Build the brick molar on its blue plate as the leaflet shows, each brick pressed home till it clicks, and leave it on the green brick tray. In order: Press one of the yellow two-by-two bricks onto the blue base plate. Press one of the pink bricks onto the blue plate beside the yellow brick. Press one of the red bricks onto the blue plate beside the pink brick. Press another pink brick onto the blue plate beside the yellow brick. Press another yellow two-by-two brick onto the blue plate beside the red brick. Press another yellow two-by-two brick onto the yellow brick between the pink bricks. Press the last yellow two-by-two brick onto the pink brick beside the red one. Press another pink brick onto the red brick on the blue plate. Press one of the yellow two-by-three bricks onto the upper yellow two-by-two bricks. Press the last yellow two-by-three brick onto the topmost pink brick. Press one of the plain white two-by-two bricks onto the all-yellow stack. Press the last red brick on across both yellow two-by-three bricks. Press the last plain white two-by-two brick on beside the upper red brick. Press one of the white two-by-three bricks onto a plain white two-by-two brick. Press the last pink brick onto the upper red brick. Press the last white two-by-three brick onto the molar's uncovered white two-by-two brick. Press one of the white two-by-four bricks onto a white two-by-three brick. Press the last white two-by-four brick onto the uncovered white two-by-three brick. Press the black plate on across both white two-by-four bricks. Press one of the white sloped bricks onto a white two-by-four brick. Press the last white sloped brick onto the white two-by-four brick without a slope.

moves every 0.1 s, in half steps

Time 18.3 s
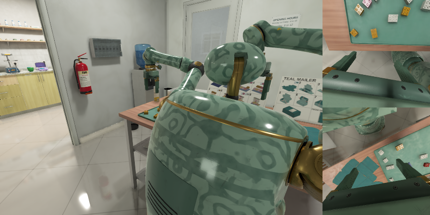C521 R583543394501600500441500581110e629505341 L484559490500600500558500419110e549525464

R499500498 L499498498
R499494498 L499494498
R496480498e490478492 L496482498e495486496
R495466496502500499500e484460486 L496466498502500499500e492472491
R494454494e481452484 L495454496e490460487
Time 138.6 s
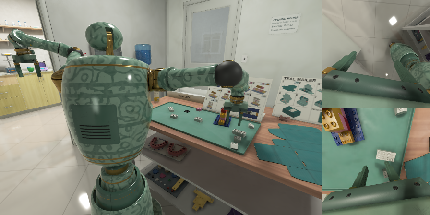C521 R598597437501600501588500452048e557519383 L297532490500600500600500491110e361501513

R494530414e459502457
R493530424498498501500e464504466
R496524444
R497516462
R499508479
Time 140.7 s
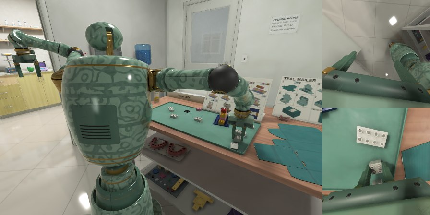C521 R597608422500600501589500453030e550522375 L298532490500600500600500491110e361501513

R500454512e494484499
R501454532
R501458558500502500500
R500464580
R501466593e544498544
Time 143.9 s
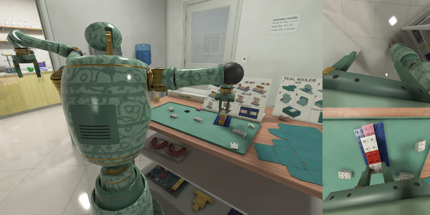C521 R598593475501600501587500450030e573523408 L297532490500600500600500491110e361501513

hold
hold
R499510498
R499500498500500500518
R499498498
hold
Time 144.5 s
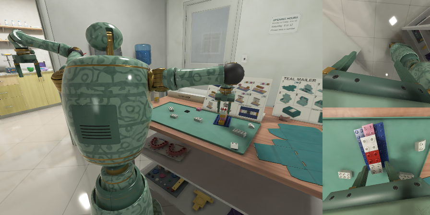C521 R598593475501600501587500450048e572523408 L298532490500600500600500491110e361501513

hold
R500496500
R500480500
R498462501500498500500
R488466503500488500500
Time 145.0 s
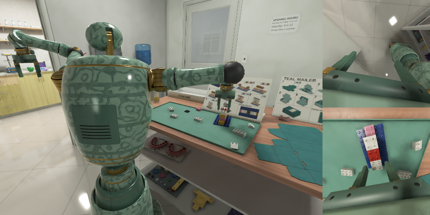C521 R597589475501600501587500451048e572522407 L298532490500600500600500491110e361501513

R475482506500478500500
R464492511500470500500e499502494
R457496510500466500500
R452500511498464501500
R451504512498462501500
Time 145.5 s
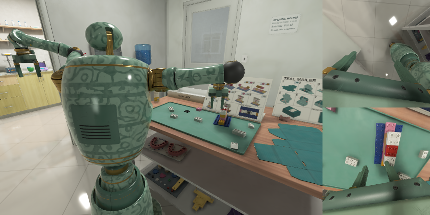C521 R586587478501600501598499481048e572521407 L297532490500600500600500491110e361501513

R455514511501462502500
R459524509501464502500
R459528509500462500500
R460528511500462500500
R458528512500464500500
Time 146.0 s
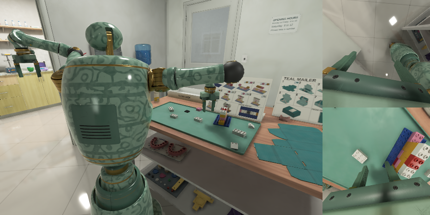C521 R574594482501600501598499518048e573521410 L297532490500600500600500491110e361501513

R459528509500464500500
R459528509499464503500e507514515
R459528509499462503500
R463526509500462500500
R468522508500464500500
